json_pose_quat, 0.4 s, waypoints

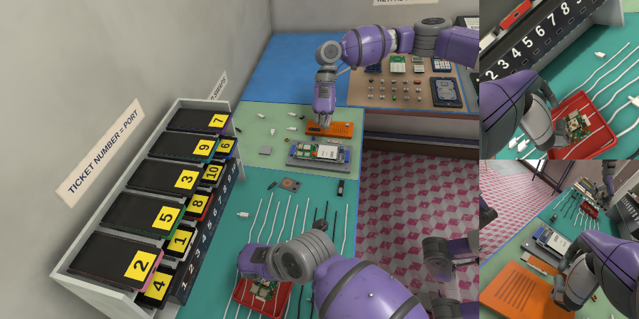R 516 -275 51, 0 2 -100, 4 100 2, 1, tips 18 34 106, 19 57 108, 7 44 69, -10 41 61. L 619 243 62, 0 0 -100, -98 22 0, 12, tips 18 -28 107, 18 -66 108, 6 -44 74, -10 -40 66. Base. Camera 500 504 719, 28 -64 -71, -96 -25 -15
{"right": {"position": [0.516, -0.275, 0.051], "rotation": [0.002, -0.019, -1.000, -0.010], "gripper": 0.001, "thumb": [0.018, 0.034, 0.106], "index": [0.019, 0.057, 0.108], "middle": [0.007, 0.044, 0.069], "ring": [-0.010, 0.041, 0.061]}, "left": {"position": [0.619, 0.243, 0.062], "rotation": [0.001, -0.624, 0.781, 0.000], "gripper": 0.012, "thumb": [0.018, -0.028, 0.107], "index": [0.018, -0.066, 0.108], "middle": [0.006, -0.044, 0.074], "ring": [-0.010, -0.040, 0.066]}, "base": [0.000, 0.000, 0.000]}

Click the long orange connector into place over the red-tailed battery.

{"right": {"position": [0.527, -0.199, 0.046], "rotation": [0.000, -0.025, -1.000, -0.014], "gripper": 0.000, "thumb": [0.018, 0.036, 0.105], "index": [0.019, 0.054, 0.106], "middle": [0.007, 0.043, 0.069]}, "left": {"thumb": [0.018, -0.027, 0.106], "middle": [0.006, -0.044, 0.075]}}
